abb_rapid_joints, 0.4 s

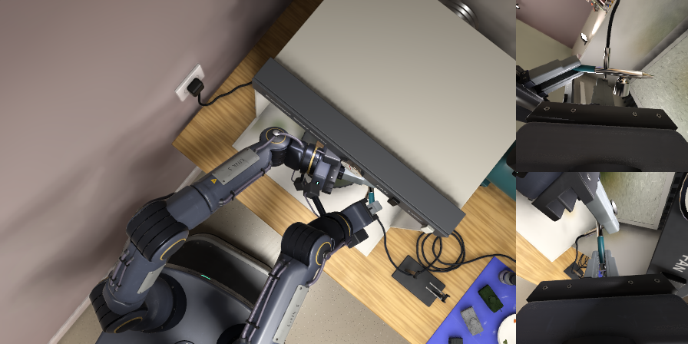R joints 99 -38 101 87 -21 53 134, 539 -187 243, 59 -46 -67, 63 -25 73, 11. L joints -27 50 -14 71 -79 -65 91, 592 -160 234, 16 -98 11, 85 8 -52, 0. Torso joints 307. Camera 423 17 1190, 7 4 -100, 49 -87 0
T_ROB_R: MoveAbsJ [99.5,-38.0,101.5,87.0,-20.9,52.5,134.3], vmax, fine, tool0;
T_ROB_R: g_MoveTo 11.2;
T_ROB_L: MoveAbsJ [-27.1,50.0,-13.7,71.4,-79.2,-64.9,91.3], vmax, fine, tool0;
T_ROB_L: g_MoveTo 0.0;
Set_torso [307.1];

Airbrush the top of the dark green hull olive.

T_ROB_R: MoveAbsJ [98.8,-37.4,100.1,88.0,-21.6,50.3,134.8], vmax, fine, tool0;
T_ROB_R: g_MoveTo 0.2;
T_ROB_L: MoveAbsJ [-27.9,50.6,-13.5,71.3,-79.5,-64.3,91.4], vmax, fine, tool0;
T_ROB_L: g_MoveTo 0.3;
